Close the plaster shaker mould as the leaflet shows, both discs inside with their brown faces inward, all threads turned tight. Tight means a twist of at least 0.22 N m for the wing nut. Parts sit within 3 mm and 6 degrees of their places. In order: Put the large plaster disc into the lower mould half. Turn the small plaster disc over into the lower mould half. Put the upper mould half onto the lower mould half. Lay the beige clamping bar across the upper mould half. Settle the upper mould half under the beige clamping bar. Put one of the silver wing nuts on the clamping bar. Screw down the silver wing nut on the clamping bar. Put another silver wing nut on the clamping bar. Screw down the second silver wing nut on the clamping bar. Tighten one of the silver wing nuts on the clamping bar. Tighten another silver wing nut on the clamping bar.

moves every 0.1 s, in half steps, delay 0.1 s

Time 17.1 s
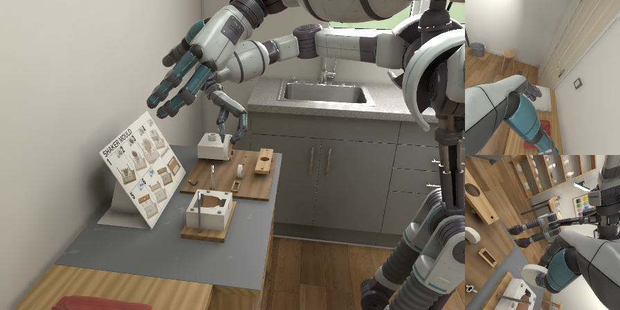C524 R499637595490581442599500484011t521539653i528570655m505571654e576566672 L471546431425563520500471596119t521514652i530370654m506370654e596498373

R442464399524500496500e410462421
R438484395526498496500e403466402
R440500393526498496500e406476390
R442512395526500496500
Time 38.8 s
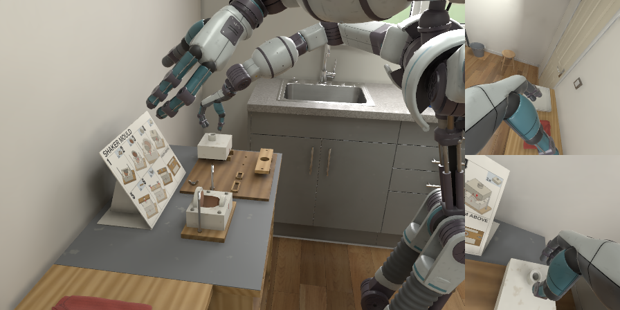C524 R480657679500600501413500549054t522521653i530595654m505595654e606554688 L471546431425563520501471596119t521514652i530370654m506370654e596498372

R498532498t500507500i500495500m500495500
R498542498
R498538500t500505500i500496500m500495500
R500536500t499504500i500496500m500495500
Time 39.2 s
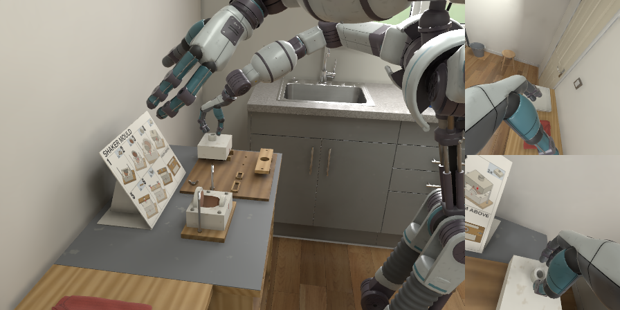C524 R480664678501600501413500549043t522527653i530590654m505591654e605556688 L471546430425563520501471596119t521514652i530370654m506370654e596498372

R500530498t499504500i500496500m500495500
R500518498t500504500i500496500m500495500
Rt500504500i500496500m500495500
Rt500505500i500496500m500495500
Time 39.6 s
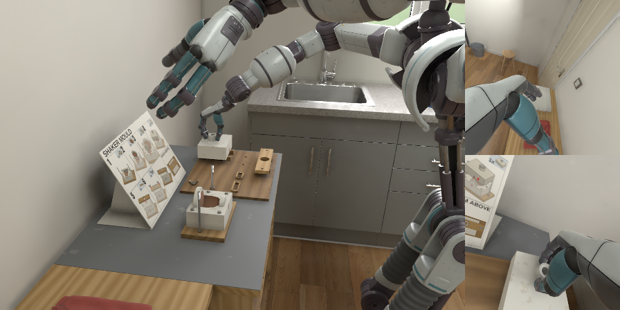C524 R480669678500600501413500549034t521531653i530586654m505584655e603559687 L471546431425563520501471596119t521514652i530370654m506370654e596498372

Rt500500499i500496500m501500500
Ri500496500
Rt500501499i500501500m500498499
Rt501516497i500493498m500493498
Rt503528493i500485496m500490497
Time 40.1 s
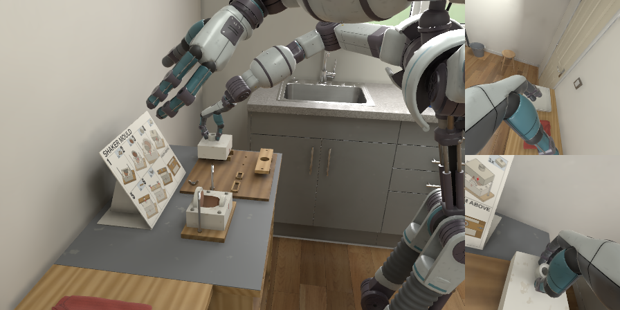C524 R480669678500600501413500549032t521531653i530582655m506584655e603559687 L471546431425563520501471596119t521514652i530370654m506370654e596498372

Rt503529491i499484495m500489496
R500500502t503530491i499484495m500488496
Rt504533488i499481493m501487495
Rt505537486i499479492m501486494
R500496502t505538485
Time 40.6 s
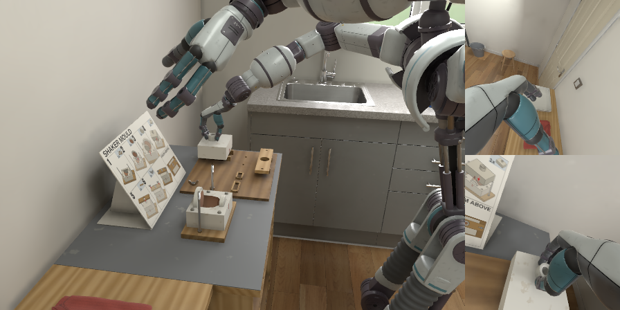C524 R480669678500600501413500549026t521534653i530579654m505583654e603559687 L471546430425563520501471596119t521514652i530370654m506370654e596498372

R500478502i499479492
R498456498m501485495e512478505
R498426478e514466505
R500406452e512464503
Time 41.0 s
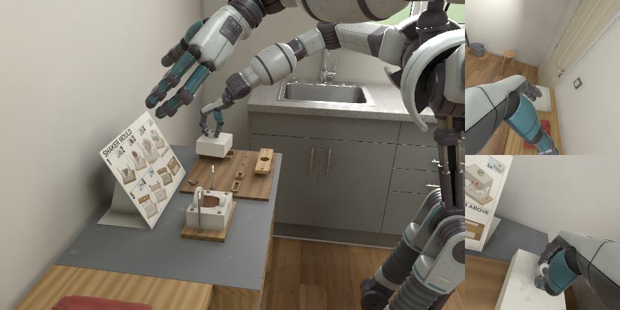C524 R480664678500600501413500549026t522535653i530580654m505582655e604558688 L470546431425563520501471596119t521514652i530370654m506370654e596499372

R502406426498500500500e502464498
R501420408
R502438398500500498500
R498442394t502537486
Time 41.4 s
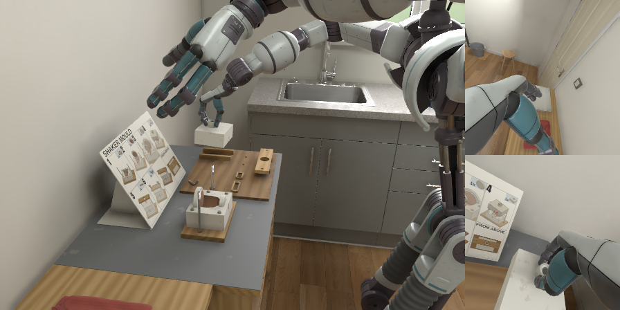C524 R480647662499600500413499550026t523535653i530580654m505582655e606551688 L471545430425563520501471596119t521514652i530370654m506370654e597498372

R499446392e459474481
R501454388e456474478
R501462384e448478474
R501468384e444480470
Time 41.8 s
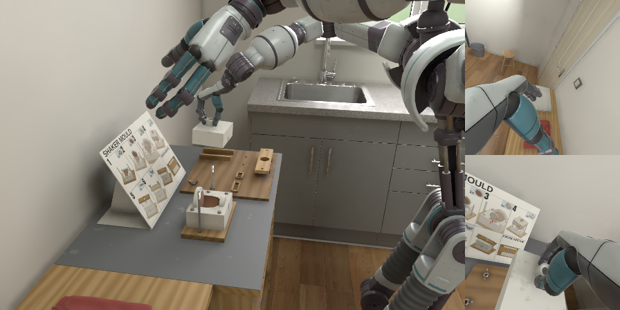C524 R480637638499600501413499550026t522535653i530579654m505582655e599546685 L470546431425563520500471596119t521514652i530370654m506370654e596498372

R501476384e441480465
R501482384e433484459
R501486382e429488454
R501484382e428488448
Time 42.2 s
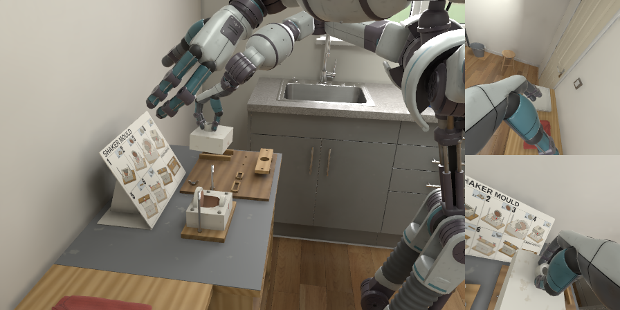C524 R480634613499600501413499550026t522535653i530579654m505582655e586543678 L471546431425563520500471596119t521514652i530370654m506370654e596498372

R501482384e428484442
R503484384e428488440
R503484384500500498500e427490434
R501484384e429490430
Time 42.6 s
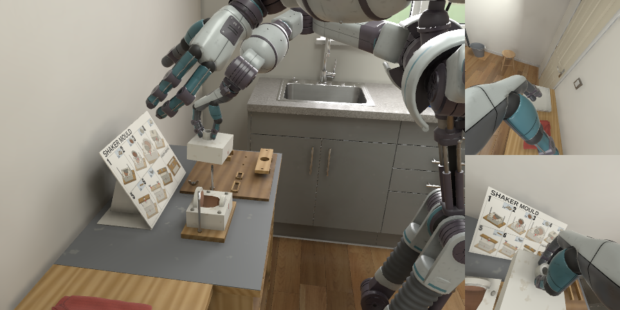C524 R480632588500600501413499550026t522535653i530579654m505582655e570540666 L470546431425563520500471596119t521514652i530370654m506370654e596498373

R501484384e432490424
R503486388t501537485m502485493e436492423
R502494398e442500425
R501498414e453502436
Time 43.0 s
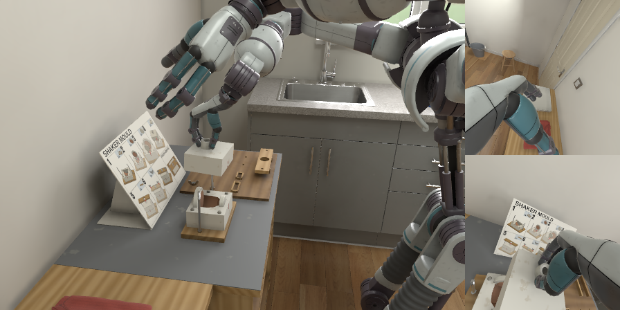C524 R480630563500600501413499550026t522535653i530579654m505582655e555539650 L470546431425563520500471596119t521514652i530370654m506370654e596498373

R502506448e469506457
R502510478e485506481
R502506498e496504494
R502500502e500500498
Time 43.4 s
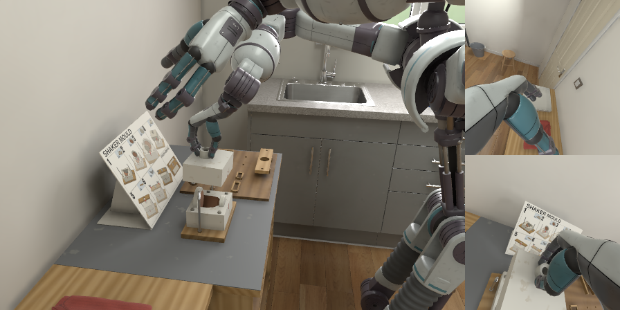C524 R480633552500600501413500550026t522535653i530579654m506582655e547541640 L470546430425563520500471596119t521514652i530370654m506370654e596499372

Re502498500
hold
hold
R502494500500500498500
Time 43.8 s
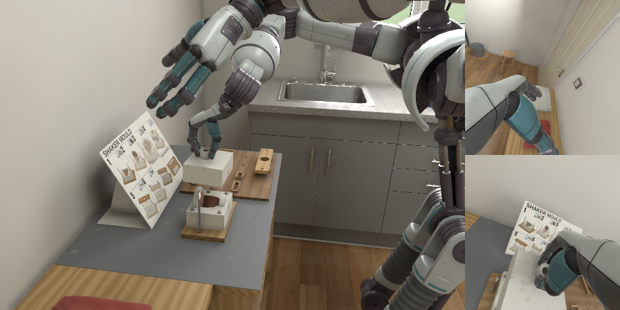C524 R480633553500600501413499550026t522535653i530579654m506583655e547541640 L471546431425563520501471596119t521514652i530370654m506370654e596498372

hold
R502496500
R500508496504494494500
R501524492507490490500
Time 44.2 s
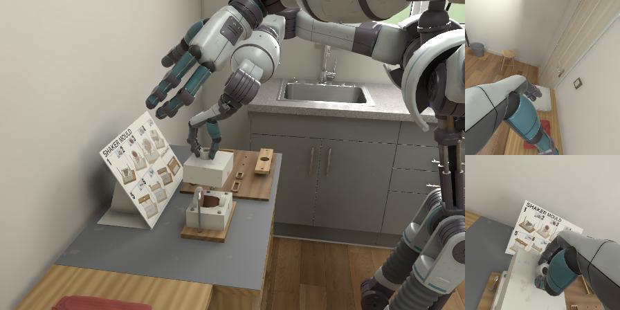C524 R480634553501600501413500549026t522535653i530579654m506583655e547541640 L470546431425563520501471596119t521514652i530370654m506370654e596498372

R499536492505494492500
R500540496502498496500
R500530500
R502514502
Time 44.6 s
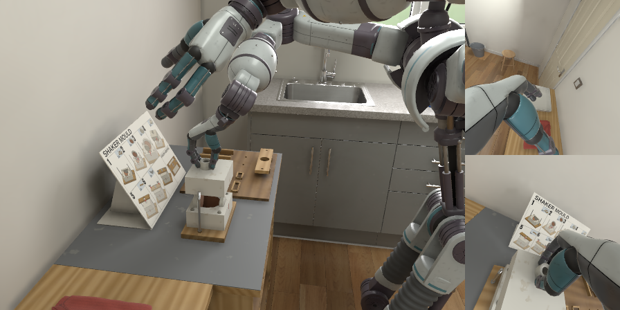C524 R480643552505600505411502546026t522535653i530579654m506583655e545545637 L470546430425563520500471596119t521514652i530370654m506370654e596498372

R502504502
hold
hold
hold
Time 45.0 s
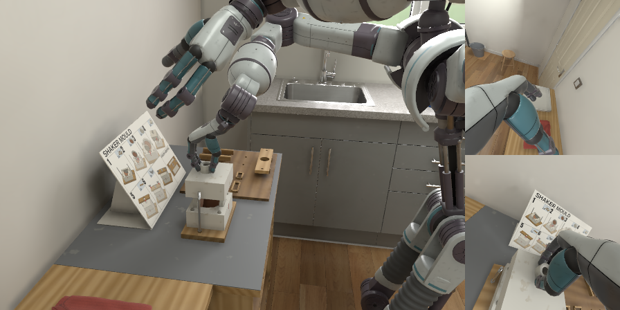C524 R480645552505600505411502546026t522535653i530579654m506583655e544547637 L471546431425563520501471596119t521514652i530370654m506370654e596498372

hold
Rt501537486
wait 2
R502492498
R504492498
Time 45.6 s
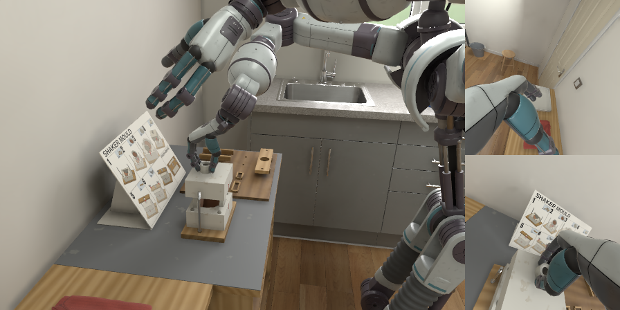C524 R480645552505600505411502546026t521535653i530579654m506583655e544547637 L470546431425563520501471596119t521514652i530370654m506370654e596498372

hold
hold
hold
R500494500
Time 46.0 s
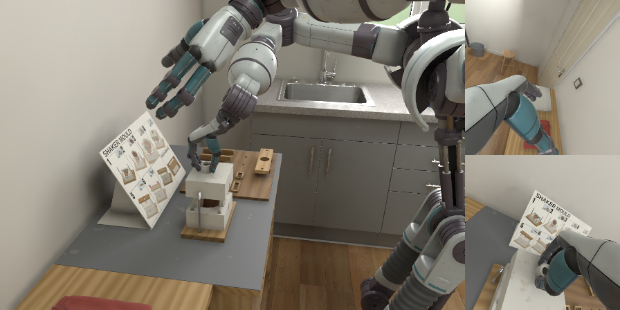C524 R481645552505600505411502546026t521535653i530579654m506583655e544547637 L470546431425563520501471596119t521514652i530370654m506370654e596498372

R500498500500500498500
R498500500500500496500
R498502500
R500502498
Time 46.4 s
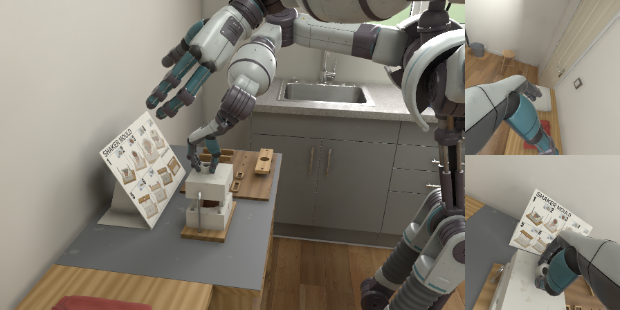C524 R480646552506600505411503546026t521535653i530579654m506583655e544547637 L470546431425563520501471596119t521514652i530370654m506370654e596498372

R502502498
R502502500
R502502500
R502504500
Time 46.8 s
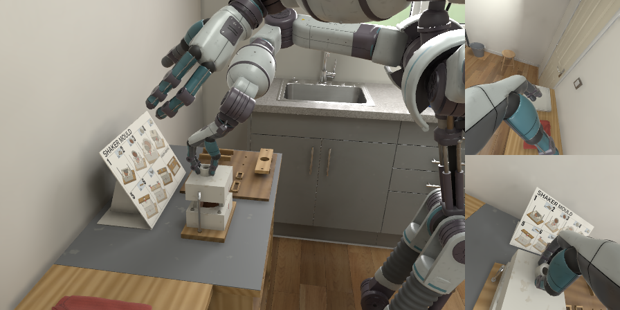C524 R480648552506600505411503546026t521535653i530579654m506583655e544548636 L470546431425563520501471596119t521514652i530370654m506370654e596498372

R500504500
R500504500
R500504498
R502502498
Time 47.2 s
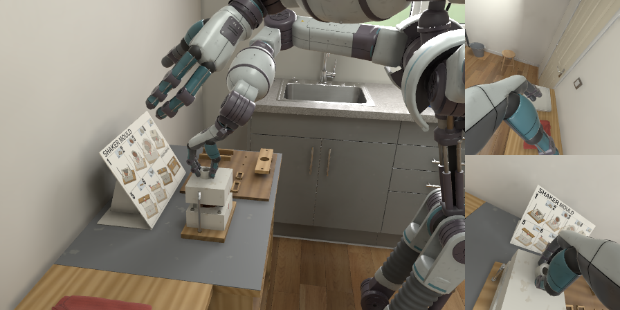C524 R480650552506600505411503546026t521535653i530579654m506583655e544550636 L470546431425563520501471596119t521514652i530370654m506370654e596498372

R502502500
R500502500
R500504500
R502504500
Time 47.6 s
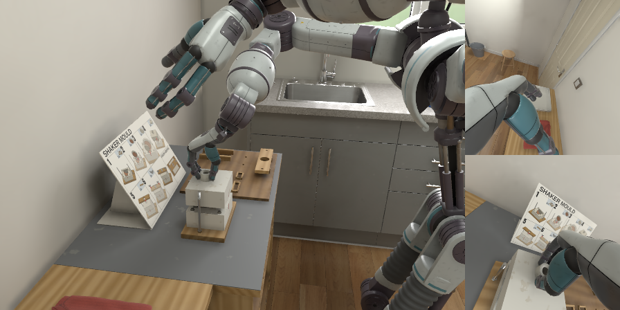C524 R480652552506600505411503546026t521535653i530579654m506583655e543551636 L470546431425563520501471596119t521514652i530370654m506370654e596498372

R502504500
R502504500
R502504500
R502504500
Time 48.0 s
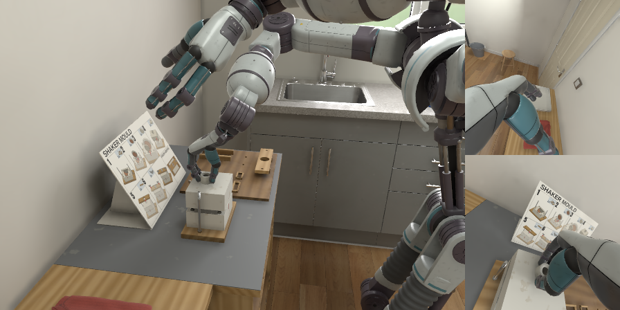C524 R480655552506600504411503546026t521535653i530579654m506583655e543553636 L470546431425563520501471596119t521514652i530370654m506370654e596498372

R502504500
R502504500
R500502500
R500502498
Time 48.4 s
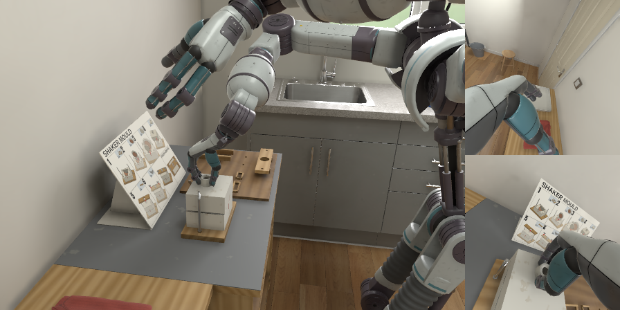C524 R480657552506600505411503546026t521535653i530579654m506583655e543554635 L470546431425563520501471596119t521514652i530370654m506370654e596498372

R502502498
R502502500
R502502500
R502504500e496500496
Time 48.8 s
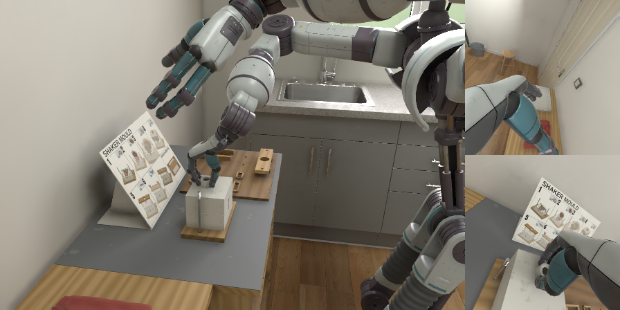C524 R480658552506600505411503546026t521535653i530579654m506582655e543555635 L471546430425563520501471596119t521514652i530370654m506370654e596498372

Re496498496
hold
R500494500
hold
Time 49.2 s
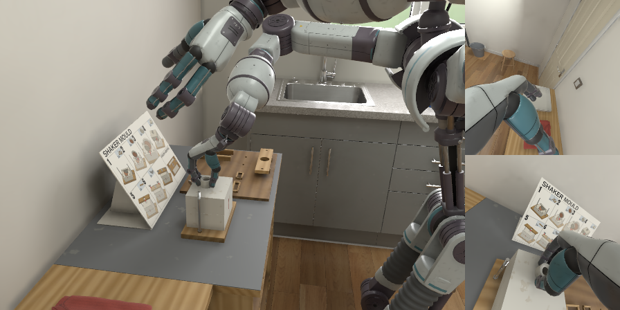C524 R480658552506600505411503546026t521535653i530579653m506582655e542555635 L471546430425563520501471596119t521514652i530370654m506370654e596499372

hold
L502498500
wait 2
R502500500t500519494i500490497m500492497
R502498500t500501500i500499500m500499500
Rt500499500i500501500m500501500
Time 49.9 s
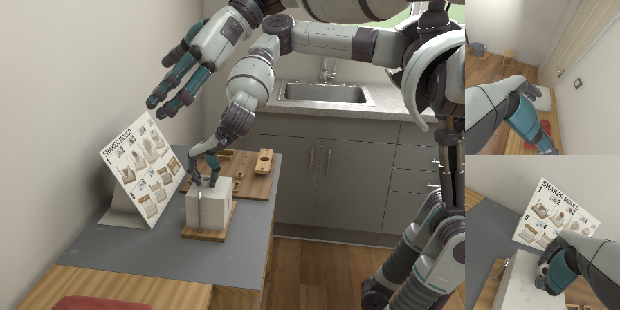C524 R480658552506600505411503546026t521534653i530579653m506582655e542554635 L470546431425563520501471596119t521514652i530370654m506370654e596499372

R502496500
R502494500t500500499i499500500m500501500
R502490500t500499500i499500500
R502474500t500495500i500504500m500504500
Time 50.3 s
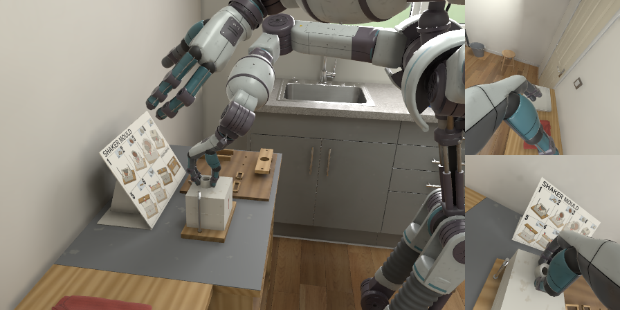C524 R480658552506600505411504546031t522532653i530582654m505585655e542554635 L470546431425563520501471596119t521514652i530370654m506370654e596499372

R504456504t500491500i500510500m501508499
R512438521500496500500t500490500i500515500m501511499
R525436544500494500500t500491500i500513500m500510499
R540460573498494502500t500491500i500511500m500510500
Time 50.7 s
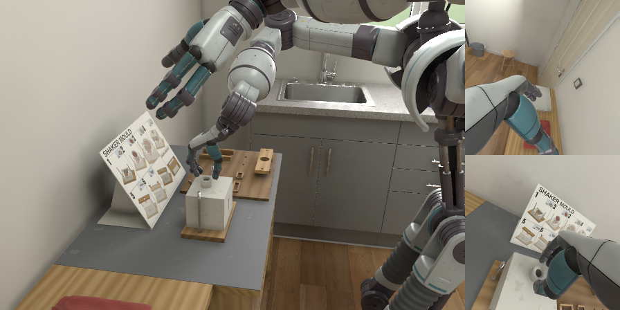C524 R482649554506600505411504544048t522524653i530592654m506593654e545549638 L470546430425563520501471596119t521514652i530370654m506370654e596499372

R551494594498492502500t500490500i500509500m500509500
R556516605498492500500t500490500i500509500m500509500
R556522605498492500500i500505500m500505500e587504591
R554526601498492500500i500501500e591506587
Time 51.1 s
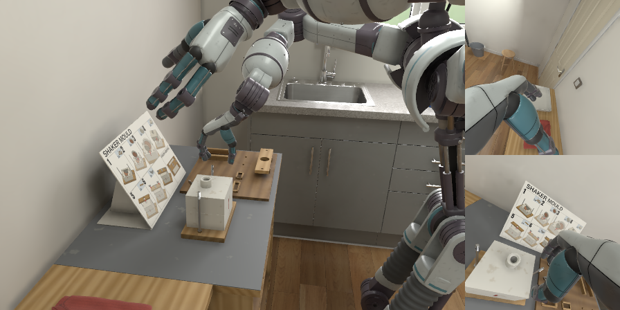C524 R492645572505600504408503539073t521512653i530606654m506605654e560546657 L471546431425563520501470596119t521514652i530370654m506370654e596499372

R554526599498492502500e598510582
R558528601498492500500
R556522603500492500500
R558528603500494500500
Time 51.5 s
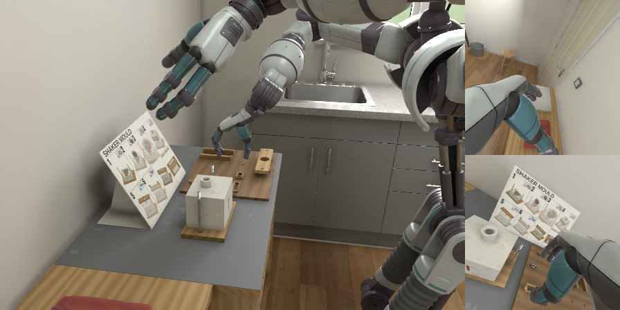C524 R504651594503600503406502533078t521509653i530607654m506607654e582548676 L470546430425563520501470595119t521514652i530370654m506370654e597499372

R556528601498494502500e622518562
R554526601498492502500e626514554
R554524599498492502500e637530547
R556524599498492502500e651552540
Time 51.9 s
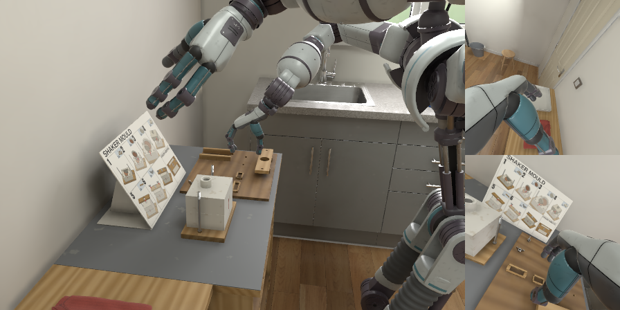C524 R516657616502600502404502528078t521509653i530607654m506607654e608552689 L471546431425563520501470596119t521514652i530370654m506370654e596499372

R558526603498492502500e650550528
R558528605500492502500e643538517
R552526600500492502500
R547534586498494502500
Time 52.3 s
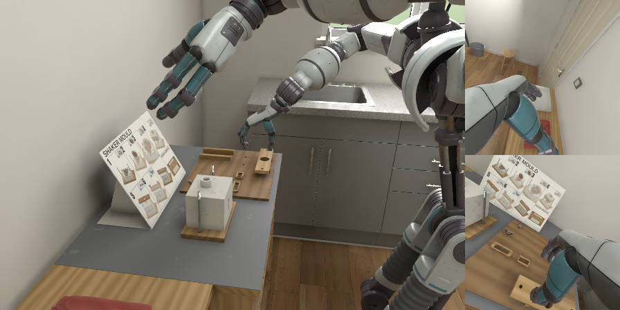C524 R528662638501600501402501521078t521509653i530607654m506607654e640562695 L471546431425563520501470596119t521514652i530370654m506370654e596499372

R539538567498494500500
R521534542500496500500
R507526517
R500518502
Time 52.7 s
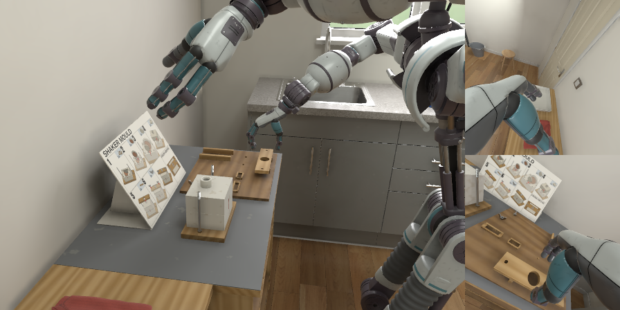C524 R537670653500600500401500517078t521509653i530607654m506607654e655563695 L471546431425563520501471596119t521514652i530370654m506370654e596499372

hold
R500502500
hold
hold
